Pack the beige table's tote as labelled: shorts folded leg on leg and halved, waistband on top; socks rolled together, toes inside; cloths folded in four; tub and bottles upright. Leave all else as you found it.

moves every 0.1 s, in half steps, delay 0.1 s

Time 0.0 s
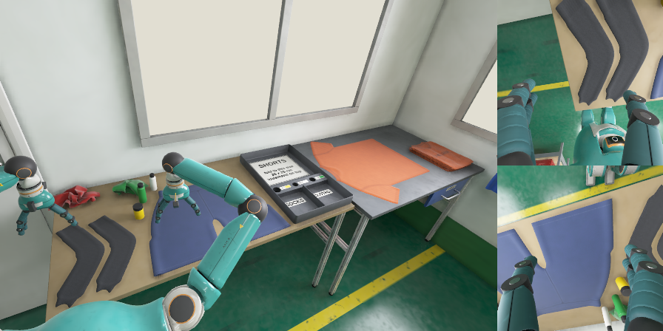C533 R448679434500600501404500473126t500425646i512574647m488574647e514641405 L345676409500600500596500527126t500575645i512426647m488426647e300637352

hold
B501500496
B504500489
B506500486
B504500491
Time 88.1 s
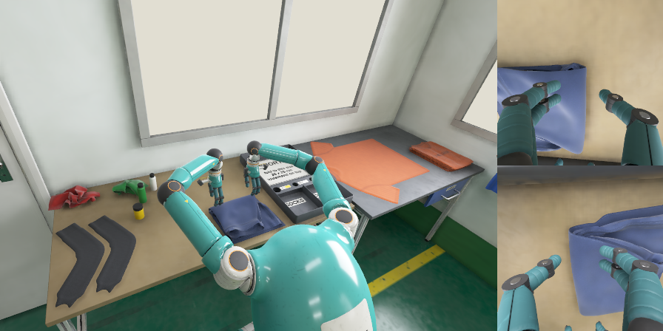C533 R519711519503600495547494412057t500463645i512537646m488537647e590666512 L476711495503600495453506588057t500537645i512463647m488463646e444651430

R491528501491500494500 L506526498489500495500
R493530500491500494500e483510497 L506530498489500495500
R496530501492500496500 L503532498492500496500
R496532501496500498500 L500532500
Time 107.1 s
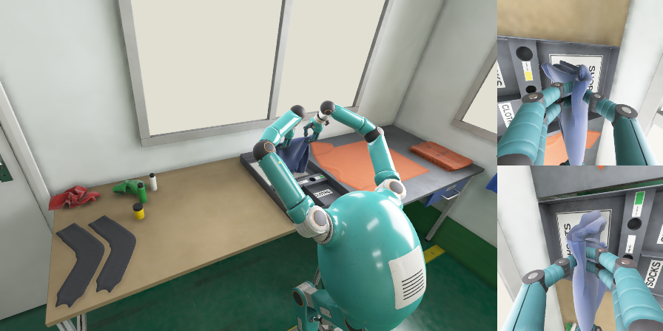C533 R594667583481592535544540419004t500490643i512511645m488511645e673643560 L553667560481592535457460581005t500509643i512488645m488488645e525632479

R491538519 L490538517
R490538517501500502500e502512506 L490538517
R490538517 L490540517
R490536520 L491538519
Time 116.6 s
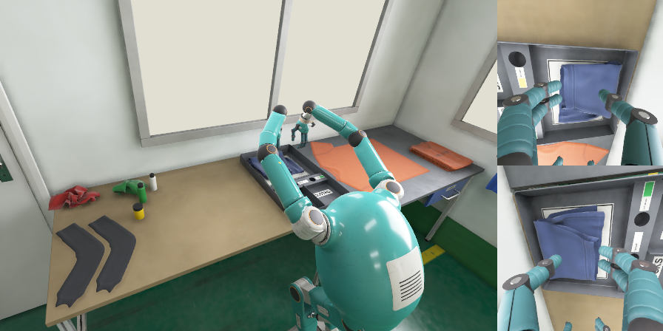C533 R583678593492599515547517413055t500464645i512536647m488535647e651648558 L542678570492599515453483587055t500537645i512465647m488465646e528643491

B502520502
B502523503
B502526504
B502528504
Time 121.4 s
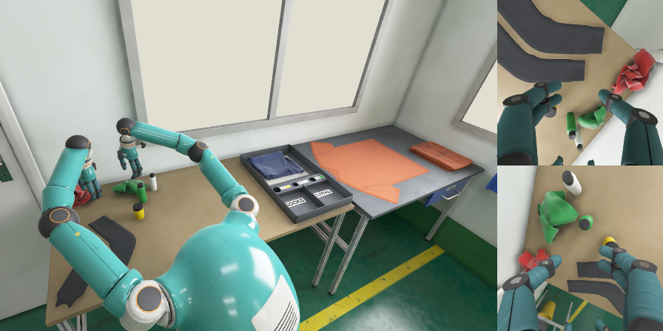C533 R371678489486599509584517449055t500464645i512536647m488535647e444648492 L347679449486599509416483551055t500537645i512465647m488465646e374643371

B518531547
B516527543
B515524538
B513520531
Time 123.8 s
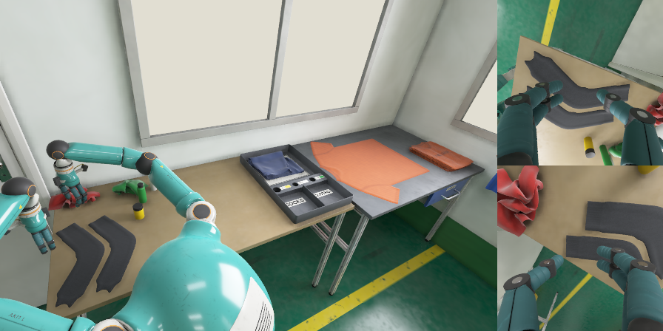C533 R338690458494600502590506457049t500466645i512533646m488533647e409655479 L348687399493600505431492572050t500534646i512467647m488467647e358644324

R513530515498508494500t500500501 L569526489495532494500t500499500e499502491
R515530517498508494500t500501500i500499500m500499500 L567528490495532494500
R513530518498506494500t500501500 L566530489495532494500
R512532516496506495500 L566532489495532494500t500499500
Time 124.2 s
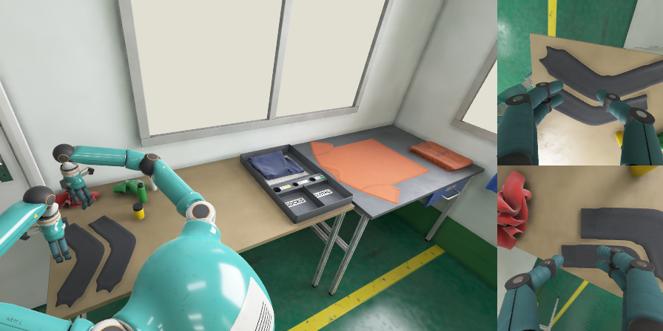C533 R342697462499600501587501451048t500467645i512532647m488532647e411659482 L365694396498600502453498588048t500533646i512467647m488467647e357645322

R512532513 L563532488496530495500t500499500i500501500m500501500
R515532514499504498500e514508519 L563532488498532497500
R514532512500504500500t500504499i500497499m500497499 L563536488499532498500t500496499i500503499m500503499
R512532513500504500500t500500501i500499500m500499500 L563540488499532498500t500499500i500501500m500501500
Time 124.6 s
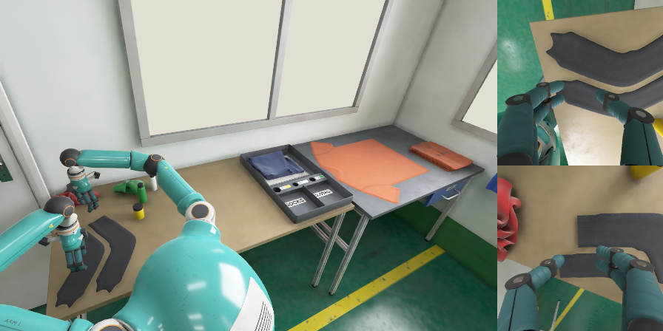C533 R345705464500600500586500449045t500469645i512531646m488530646e414661486 L379702393500600500475500597045t500531645i512469646m488469646e356648322

R511532512500504500500t500503500i500497500m500497500 L561542488499532498500t500496500i500503500m500503500e497508510
R511530512t500500501i500500501m500500501 L556542489500530500500t500501500i500501500m500501500
R510524507500502500500 L540532490500522500500t500501500
R505516504500502500500i500501500m500501500 L525520494500514497500
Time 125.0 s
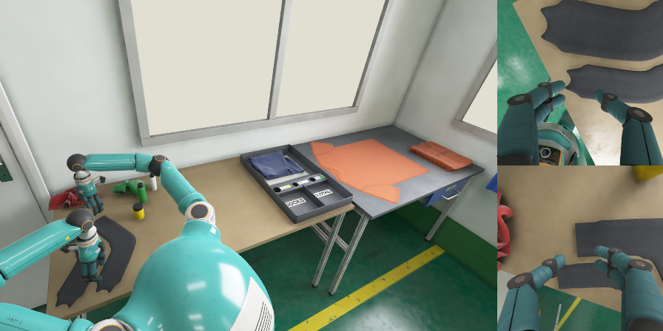C533 R347710467500600500585500447044t500469646i512530647m488530647e417664490 L390710391500600500495500600043t500531645i512470646m488470646e355650325

L513510498500508497500
R500502500 L504504499500502500500
L500500500
hold
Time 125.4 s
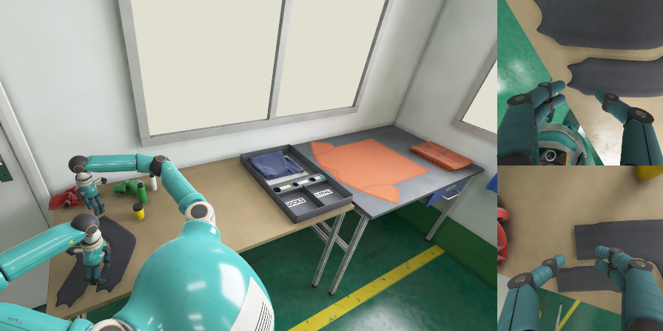C533 R347711467500600500584500446044t500469646i512530647m488530647e417665490 L391711391500600500497500600044t500531645i512470646m488470646e355651325

L497500500
R503506500499500498500 L498506497502500499500
R503514500498500497500 L495512494503502500500
R503522500497500492500 L494520492506502501500
R503528500496500491500 L493528490506502501500
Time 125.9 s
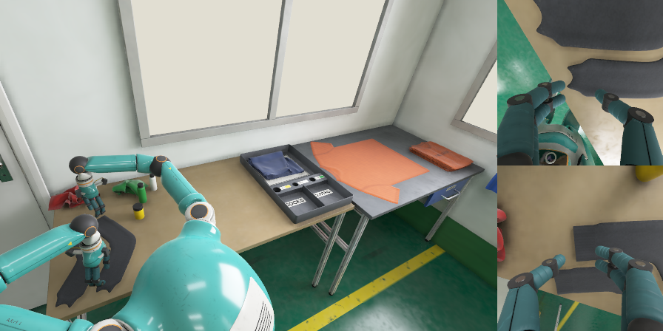C533 R348713467502600499584498446044t500469646i512530647m488530647e416666490 L390713390500600502498498600044t500531645i512470646m488470646e354653323

R503532500495500494500 L494532492504502499500
R501532502 L499532496504502499500
R501530502 L502532499
R500528500 L500530500
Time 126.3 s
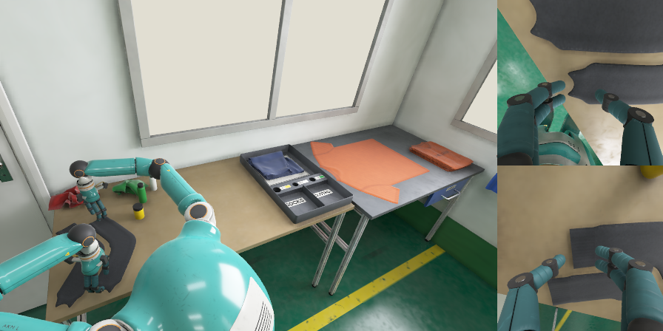C533 R348720467506600496584493447044t500469646i512530647m488530647e416670490 L389720389500600505499495600044t500531645i512470646m488470646e353658321

R500522500 L500522500
R500514500 L500514500
R500506500
L500502500
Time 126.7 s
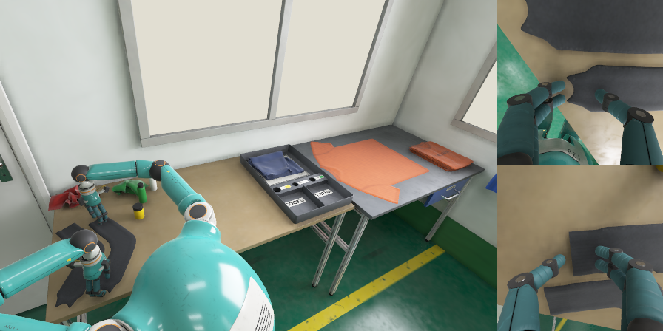C533 R348724467506600496584493447044t500469646i512530647m488530647e416671491 L389724389500600505499495600044t500531645i512470646m488470646e352660321

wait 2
R500500500
R500502500
R500504500 L500502500
R500504500 L500504500
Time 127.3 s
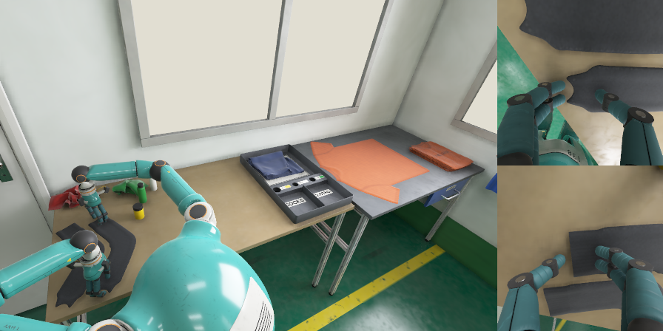C533 R348725467506600496584493447044t500469646i512530647m488530647e416672491 L389724389500600505499495600044t500531645i512470646m488470646e352660321

R500504500 L500506500
R500506500
R500506500 L501504502
R502506499 L501504502
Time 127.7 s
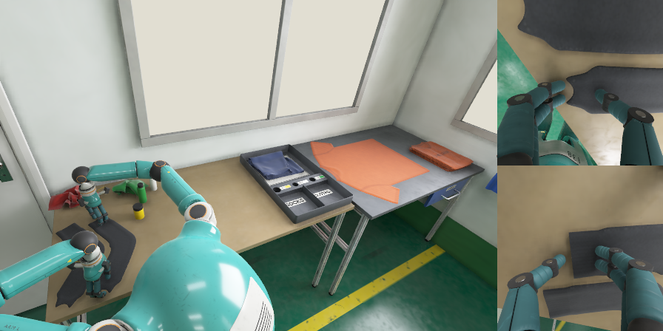C533 R348725467505600496584494446044t500469646i512530647m488530647e416672491 L389725389500600505499495600044t500531645i512470646m488470646e352661321

Rt500499500 L500504500
hold
L500504500i500499501m500499501
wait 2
R502504499499500496500t500502500i500499500m500498500 Lt500498500i500501500m500501500
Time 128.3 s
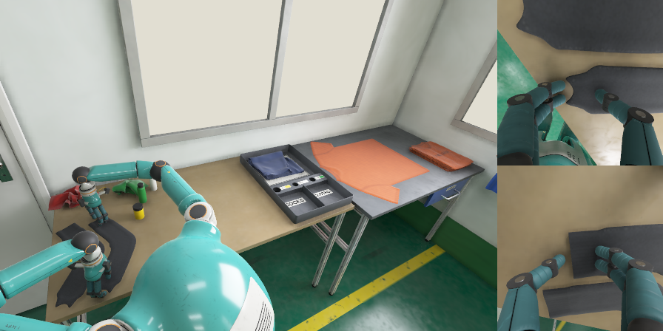C533 R348726467505600497584494446044t500469645i512530647m488530647e416672491 L389726389500600505499495600044t500531645i512470646m488470646e352661322

R502506499498500494500t500507499i500495499m500494499 L500504503503500500500t500493498i500505499m500505499
R503506498496500495500t500514497i500490498m500490498 L498504504t500487497i500510498m500510498
R506506498496500495500t500522493i500484496m500484496 L499504506t500479493i500516496m500516496
R506504498t500518494i500485496m500486496 L499502506503500500500t500483495i500514497m500514497
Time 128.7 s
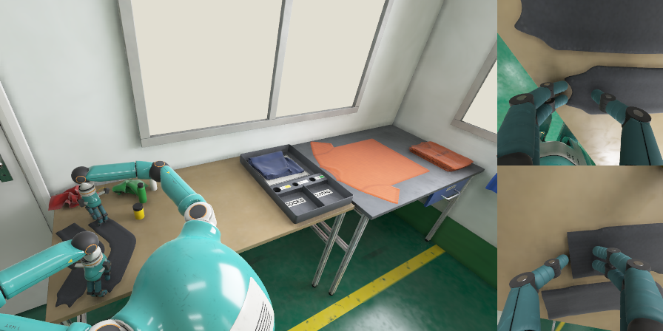C533 R349726466508600495584491446024t500481643i512522645m488521645e416673490 L389726390500600506499494600024t500519642i512479645m488479645e352661322

R505502496498498497500t500513496i500488497m500488497 L499500506t500487496i500512497m500512497
R505500496t500507499i500492499m500492499 L501500504503498500500t500491498i500510498m500510498
R505502496499500498500t500503501 L501502504t500495500i500506499m500506499
R504504499499500496500t500502501i500497500 L499504506504500499500i500504500m500504500
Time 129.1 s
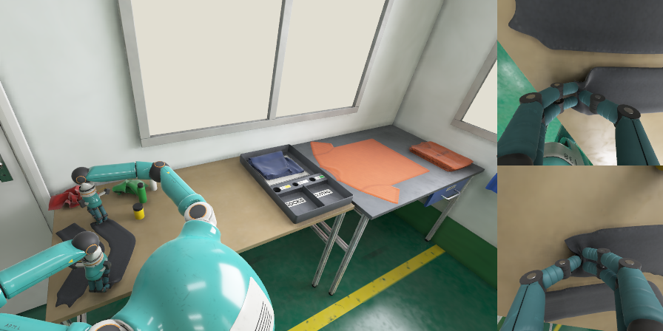C533 R350726466509599494584489447000t500493639i512510642m488510643e416673491 L389726391499600508499492600000t500505639i512491642m488491642e352661322

R504506499499500496500t500499502i500499501m500499501 L499504506t500501503i500501502m500501502
R505506496498500497500t500500501i500499501m500499501 L499504506503500500500t500501502
R505504496496500495500t500500501 L499504506503500500500t500501502
R503506498496500495500t500505499i500495499m500495499 L501504504504500499500t500497500i500504500m500502501
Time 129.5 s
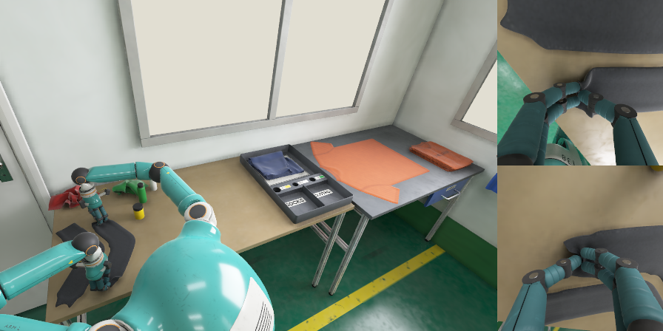C533 R351727465513599492584485447000t500494641i512508643m488508643e415673490 L389727392500599511499489599000t500506641i512492643m488494643e352662322

R503506498496500495500t500506498i500495499m500495499 L501504504504500499500i500503500
R504506499498500494500t500511495i500490497m500490497 L499504506507500500500t500492497i500507498m500506499
R504504499t500511494i500490496m500490496 L499504506507500500500t500491496i500508497m500506498
R505504496t500513494i500489496m500489496 L498504504508500501500t500487493i500512495m500510496
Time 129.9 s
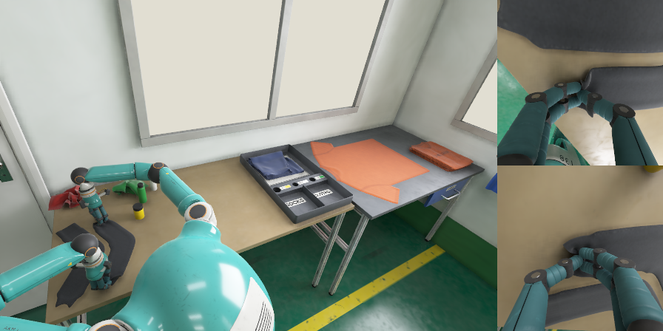C533 R352727464516598491583482447000t500496640i512506643m488506643e414674489 L389727393500599515499485599000t500504641i512493644m488496643e351663320

Ri500489496 L499504506510500500500t500486493i500513495m500510496
R504504499t500512494m500489495 L500504503509500499500
Rt500513493i500489495m500488494 Lt500486493i500513495m500510496
Rm500487494 Lt500486492m500510495
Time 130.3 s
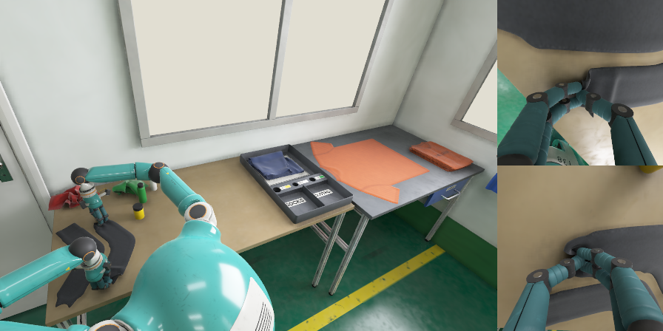C533 R353727464516598491583482448000t500499640i512502643m488505644e415674490 L389727394500598521499479598000t500503642i512494644m488497643e351664317

Rt500511494i500491496 Li500514494
Lt500485492m500510495
hold
Rt500512494m500487494 Lm500511495
R498506501
Lt500485491i500514494
Rt500512493i500490495m500486494
Ri500489495
R500504500m500485493 L500502503
R500498500501500502500 L500496503497500500500i500514493m500512494
R500490500502502506500t500513493 L500488503493500500500
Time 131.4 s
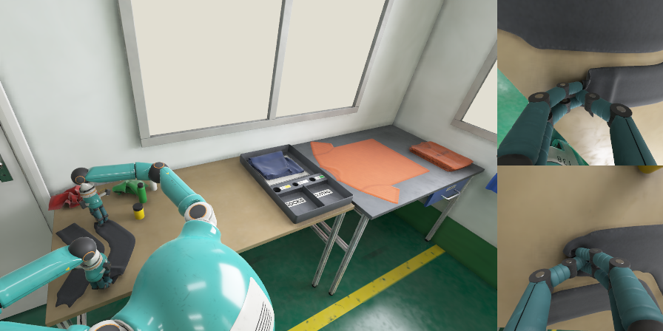C533 R353726464516598491583482448000t500500641i512502643m488504644e415674490 L389726394500598520499480598000t500502642i512495645m488498644e351663318

R501482502503502508500 L500480503490502500500t500485491
R503476500503500508500i500489494m500490495 L501476502490502500500i500514493
R500474500506500508500t500513492 L500474500488500501500
R500478500505500506500i500488494m500489495 L500478500490500500500
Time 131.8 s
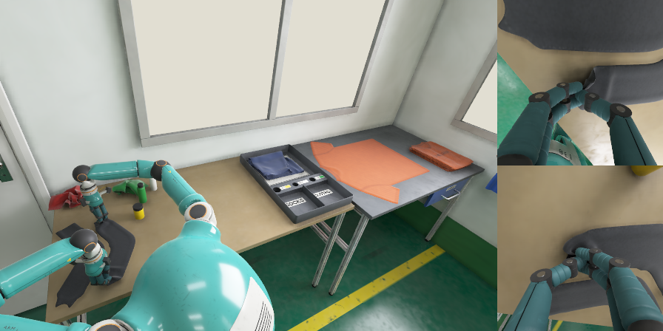C533 R353722464509599494584489446000t500501641i512502643m488500643e417671492 L389721394499599512499488599000t500502642i512495645m488498644e352660322

R500484500502500503500 L500486500494500499500
R500492500501500502500 L500492500497500500500
L498496501497500500500
Rt500513492m500489494
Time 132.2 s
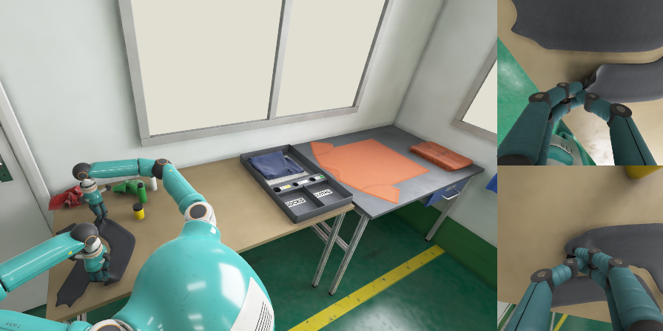C533 R353719464508600495584491446000t500502641i512500643m488500643e418670492 L389719394500600509499491600000t500502642i512495645m488498644e353658324

hold
hold
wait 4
R498494501501500502500 L502492499
R497484502502500503500 L502484496497500500500
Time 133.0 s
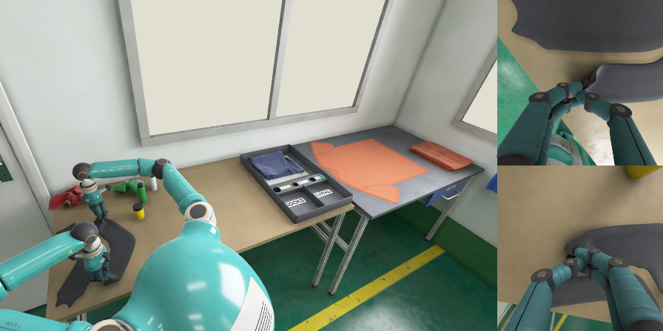C533 R352718464507600496584492446000t500502641i512500643m488500643e418670492 L389718394500600508499492600000t500502642i512495645m488498644e353658324

R494472502502500506500 L500474493493500500500
R490468503503500508500 L496468491493500500500
R486468501506500508500 L492468489493500500500
R480470497506500508500 L485472483490498500500
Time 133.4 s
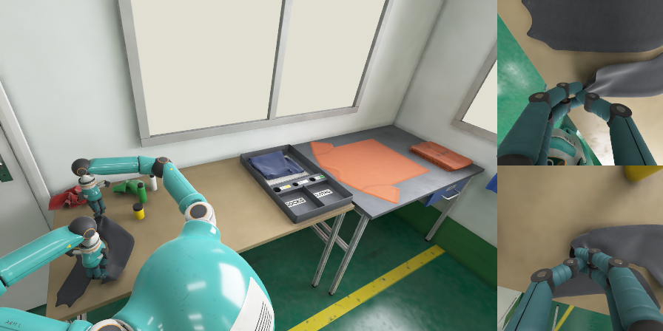C533 R350712465502600498584497446000t500502641i512500643m488500643e418667491 L388712392500600503499497600000t500502642i512495645m488498644e354654323

R474478492505500506500 L477480482
R469486488505500506500 L471488481
R468492486504500505500 L470494480e501498467
R467494485504500505500 L469496481e502498469
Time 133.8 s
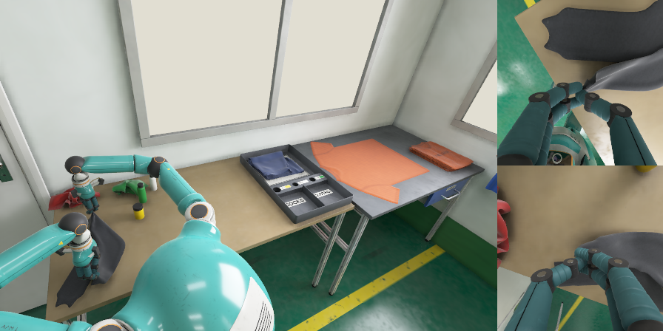C533 R344709462498600501584503446000t500502641i512500643m488500643e414665487 L383709387500600500499500600000t500502642i512495645m488498644e354653318

R467496485504500505500 L469496481
R467498485501500504500e476492473 L467498479
R465498483501500504500 L466498480
R467500482504500505500 L469502481
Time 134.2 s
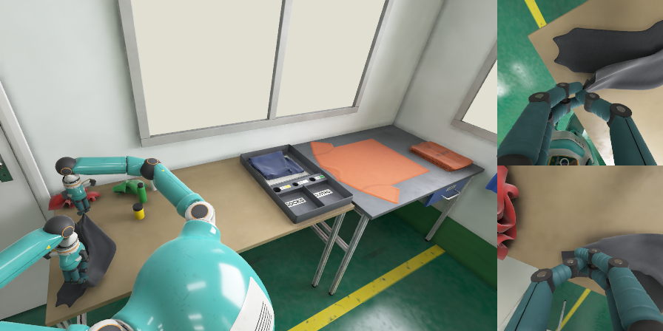C533 R336708459494600503584506446000t500502641i512500643m488500643e408664481 L375708383500600500499500600000t500502642i512495645m488498644e354654311

R469508485504500505500 L471508481
R469512485 L471512481
R469518485502500503500 L473516483
R473520487 L474520484
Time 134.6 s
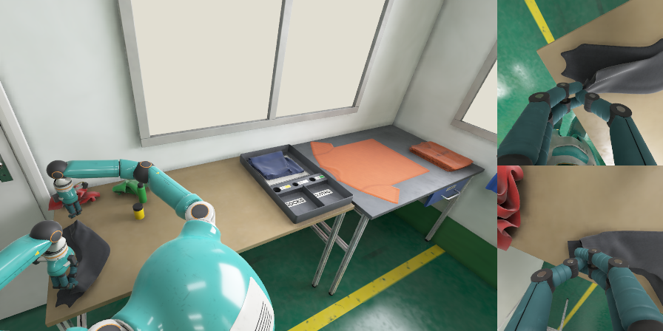C533 R329710456492600505584510446000t500502641i512500643m488500643e404665476 L369710379500600500499500600000t500502642i512495645m488498644e354656306

R481516491 L482516489
R489510495 L490508493
R496504498500500503500
hold
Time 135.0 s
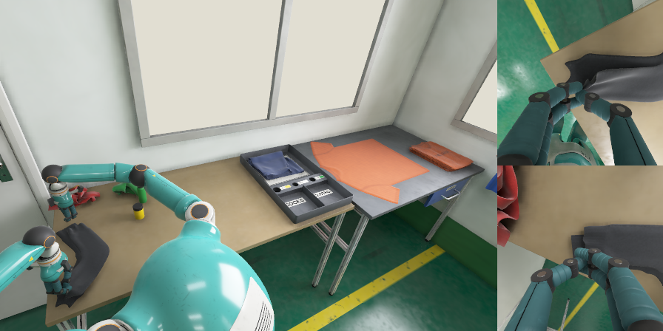C533 R326713455491599505584510447000t500502641i512500643m488500643e402667473 L366713377500600500499500600000t500502642i512495645m488498644e354658303

R500498500500500500500 L501500502
Rt500509495i500491496m500492496
Rt500503498i500497499m500497499
Rt500498501i500501501m500501501 L500500500
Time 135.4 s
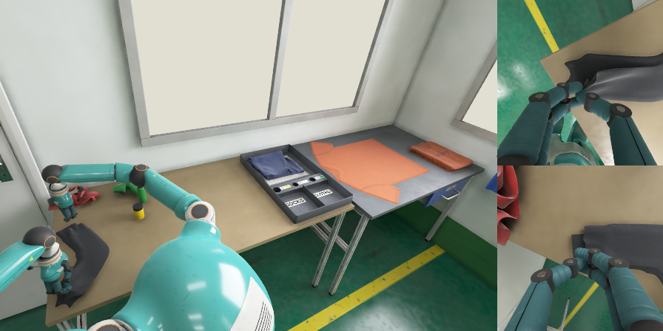C533 R326713455491599505584510447000t500501641i512501644m488500644e402667473 L366713378500600500499500600000t500502642i512495645m488498644e354658304

R504498499t500497501i500502501m500502501 L499502498
R509498499t500493502i500505502m500505502 L496502498
R514496499499500498500t500485503i500512503m500513503 L495504496
R522492499498500497500t500488504i500509503m500509503 L491506494
R523492498498500497500t500481504i500516503m500517503 L491508494
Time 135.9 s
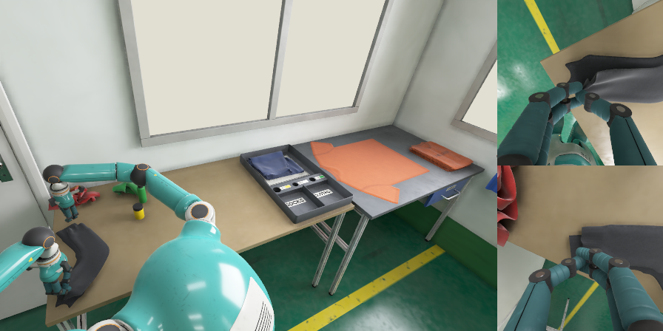C533 R329712454492600505584509446000t500491643i512509646m488508646e404666476 L365714377500600500499500600000t500502642i512495645m488498644e354659303

R525492497t500493502i500506501m500506501 L492510493
R526492498499500496500t500490500i500510500m500510500 L492510493
R523492498t500498500i500503499m500503499 L494510495
R523492498498500497500t500492500i500509499m500509499 L492510496
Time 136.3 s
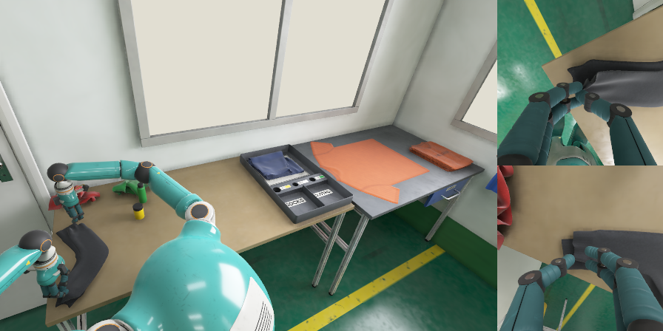C533 R334710454494600504584507446019t500481645i512517647m488517647e406666479 L364716376500600500499500600000t500502642i512495645m488498644e354660301

R523492498498500497500t500498501i500503500m500503500 L492510496
R523492498498500497500t500492500i500508500m500509500 L495512496
R523492498t500497500i500502500m500503500 L496514495
R525492497498500497500t500492500i500508500m500508500 L498512497
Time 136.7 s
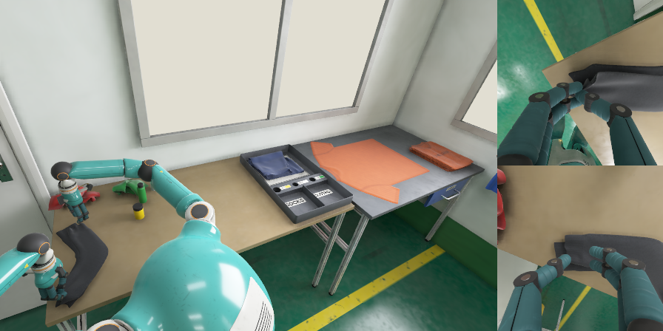C533 R339708453496600502584505446031t500476645i512523647m488524647e409665482 L362718375500600500499500600000t500502642i512495645m488498644e354661300

R525492497t500498500i500502500m500501500 L498512497498502501500
R524492499499500496500t500492500i500509500m500508500 L498514497
R523492498499500496500t500498500i500502500m500501500 L499514498500500500500
R523492498498500497500t500491500i500509500m500509500 L499512498
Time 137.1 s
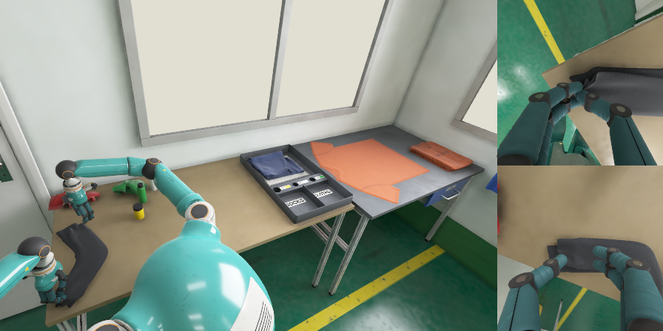C533 R346706452498600501584502446044t500469645i512530647m488530647e411664485 L362721374500600500499500600000t500502642i512495645m488498644e354663300

R523492498498500497500t500499500i500501500m500502500 L499512498
R519494499t500493500i500507500m500508500e511492509 L499512498
R512496499e509488506
R506498498e504494502 L500502500
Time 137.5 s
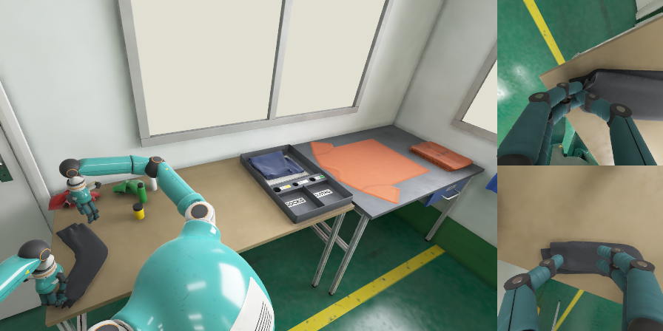C533 R349705452499600500584501446053t500464645i512534647m488535647e414663487 L361724374500600500499500600000t500502642i512495645m488498644e354664299

hold
R500500500499500498500
L500500500
R500500500
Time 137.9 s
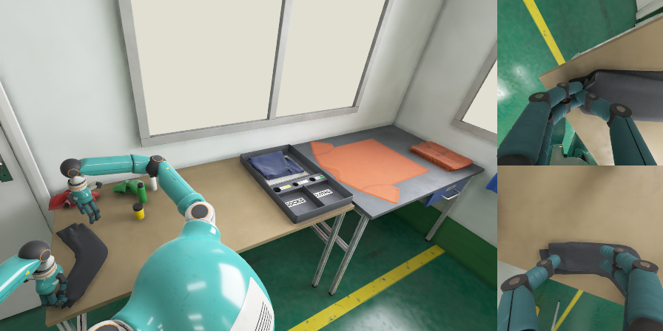C533 R350705452500600500584500446059t500461645i512537647m488538647e414663487 L361724374500600500499500600000t500502642i512495645m488498644e354664299

R506498501 Lt500488494i500512495m500509496
R512492503500502500500 Lt500498499i500504498m500501499
R522484506 Lt500510503i500493501m500491502
R530480508500504500500 Lt500509503i500495501m500493502
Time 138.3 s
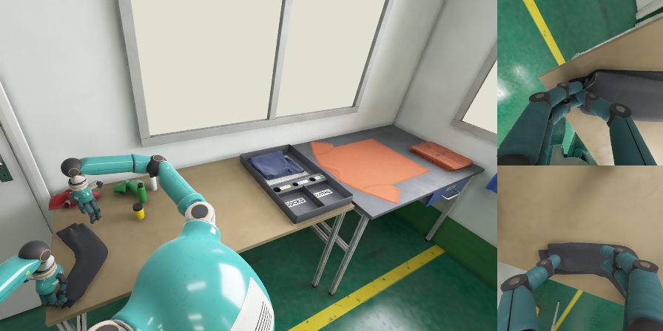C533 R352704452500600500584500445059t500461645i512537647m488538647e416662488 L361724374500600500499500600000t500503642i512495645m488497644e354664299

R535478507500506500500 L500498500t500517503i500486502m500487502
R535478507500506500500 L500496500t500506502i500495502m500495502
R535480507502504499500 L500494500t500510501i500490501m500490501
R536480506502504499500 L500492500t500501500i500498500m500497500
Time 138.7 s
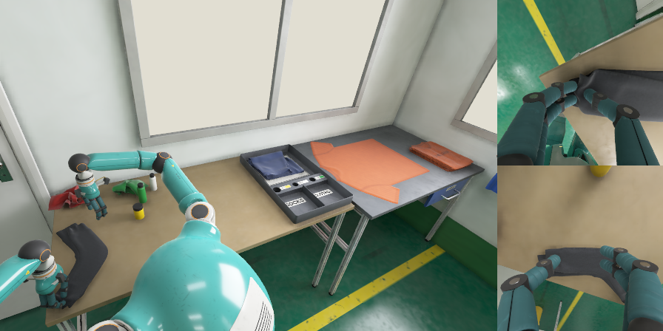C533 R359699454500600500582500442059t500461645i512537647m488538647e421660492 L361723374500600500499500600013t500516646i512486647m488486647e354664299

R536480506499506498500 L500492500t500506500i500494500m500493500
R538482504499506498500 L500494500t500501500i500499500m500499500
R539484506500504500500 L501494502t500505500i500494500m500494500
R539486506500504500500 L501494502t500501500i500499500m500499500
